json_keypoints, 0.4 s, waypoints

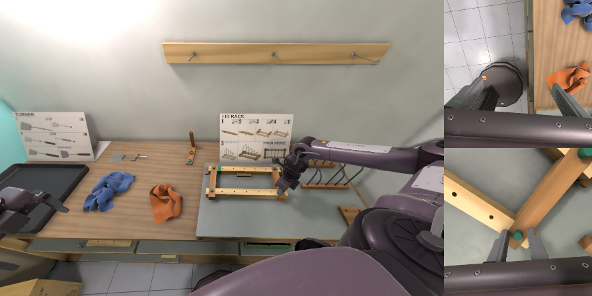R 351 -444 68, 0 0 -100, 27 -96 0, 30. L 398 325 326, 0 0 -100, 84 -54 0, 110. Base. Camera 130 -33 720, 65 -28 -70, -39 -92 0
{"right": {"points": [351.6, -443.9, 187.8, 344.3, -420.1, 67.8, 357.9, -468.0, 67.8]}, "left": {"points": [398.2, 325.5, 446.5, 452.7, 290.3, 326.4, 343.5, 360.7, 326.6]}, "base": [0.0, 0.0, 0.000]}

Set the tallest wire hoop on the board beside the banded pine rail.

{"right": {"points": [351.7, -443.9, 199.6, 344.1, -418.9, 79.7, 358.3, -469.2, 79.6]}, "left": {"points": [398.2, 325.5, 446.3, 452.6, 290.3, 326.2, 343.4, 360.7, 326.4]}, "base": [0.1, 0.0, 0.000]}
